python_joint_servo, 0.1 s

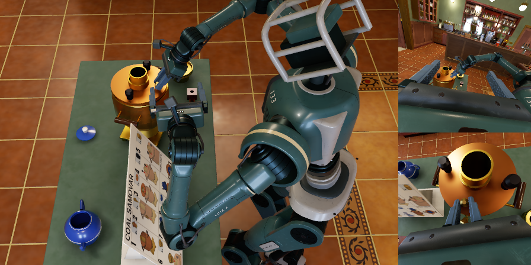R joints 99 28 -98 99 -103 56 37, 543 -9 273, 44 36 -83, 64 -77 0, 20. L joints 42 43 32 133 -74 86 10, 325 235 557, 57 -82 -7, -82 -57 3, 110. Torso joints 391. Base. Camera -147 1010 1462, 30 -57 -76, -88 -47 0
right.servo_j([1.730, 0.490, -1.711, 1.721, -1.790, 0.984, 0.640])
right.gripper.move(0.020)
left.servo_j([0.731, 0.753, 0.550, 2.329, -1.285, 1.507, 0.175])
left.gripper.move(0.110)
torso.move(0.391)
base.move(0.000, 0.000, 0.000)

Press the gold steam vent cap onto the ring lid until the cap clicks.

right.gripper.move(0.000)
